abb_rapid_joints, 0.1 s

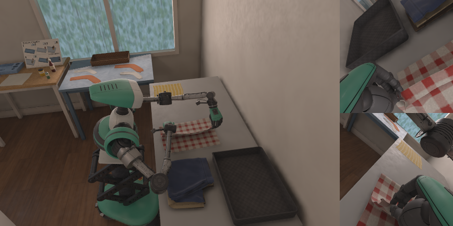R joints 71 50 -56 134 91 -62 -15, 350 7 90, 0 20 -98, -1 98 20, 0, tips 17 47 121, 21 60 126, 4 54 124, -13 52 122, -28 54 110. L joints 96 4 -52 36 81 -85 -55, 679 19 89, 0 7 -100, -15 99 7, 0, tips 15 -52 119, 22 -59 126, 5 -51 123, -13 -50 122, -28 -52 110. Torso joints 149. Base. Camera 291 -1136 1173, 6 78 -62, 99 -13 -6
T_ROB_R: MoveAbsJ [71.0,50.0,-55.5,134.4,91.5,-62.5,-15.3], vmax, fine, tool0;
T_ROB_R: g_MoveTo 0.0;
T_ROB_R: Set_thumb [17.2,47.2,120.8];
T_ROB_R: Set_index [20.7,59.8,125.6];
T_ROB_R: Set_middle [4.4,53.7,123.5];
T_ROB_R: Set_ring [-12.8,52.0,121.5];
T_ROB_R: Set_little [-28.0,54.0,109.6];
T_ROB_L: MoveAbsJ [96.3,4.5,-52.1,36.1,81.1,-84.7,-55.3], vmax, fine, tool0;
T_ROB_L: g_MoveTo 0.0;
T_ROB_L: Set_thumb [15.0,-51.9,119.2];
T_ROB_L: Set_index [21.7,-58.6,126.0];
T_ROB_L: Set_middle [4.6,-51.0,122.9];
T_ROB_L: Set_ring [-12.6,-50.4,121.7];
T_ROB_L: Set_little [-27.7,-52.2,109.6];
Set_torso [149.2];
Set_base [0.0,0.0,0.0];

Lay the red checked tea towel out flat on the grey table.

T_ROB_R: MoveAbsJ [67.3,53.8,-54.4,135.0,93.4,-59.7,-19.9], vmax, fine, tool0;
T_ROB_R: Set_thumb [18.3,65.1,111.7];
T_ROB_R: Set_index [19.9,41.7,118.5];
T_ROB_R: Set_middle [4.0,50.8,122.2];
T_ROB_R: Set_ring [-12.8,51.9,121.5];
T_ROB_L: MoveAbsJ [96.2,2.4,-52.8,33.6,80.1,-83.0,-55.5], vmax, fine, tool0;
T_ROB_L: Set_thumb [18.4,-65.9,111.6];
T_ROB_L: Set_index [19.9,-40.7,118.7];
T_ROB_L: Set_middle [4.9,-47.7,121.4];
T_ROB_L: Set_ring [-12.6,-51.0,121.7];
T_ROB_L: Set_little [-27.6,-53.1,109.7];
Set_base [0.0,0.1,0.0];
